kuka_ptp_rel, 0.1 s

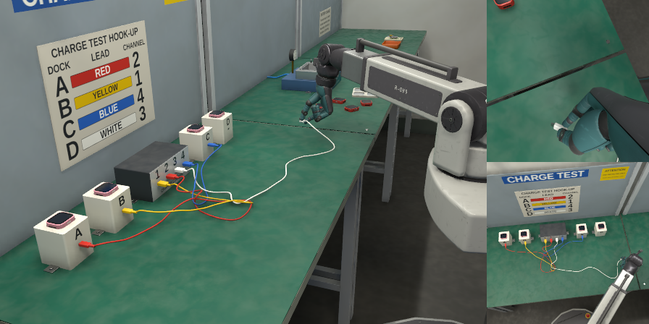R joints 56 93 85 9 -84 109, 448 -482 66, 74 12 -66, -63 -23 -74, 0, tips 18 42 122, 17 59 122, 7 33 71, -8 29 64, -17 31 57. Torso joints 568. Base. Camera 392 1086 590, 15 -90 -40, -99 -15 -3

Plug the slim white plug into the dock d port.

PTP_REL {A1 0.13, A2 -0.54, A3 3.7, A4 3.91, A5 0.05, A6 -2.21}
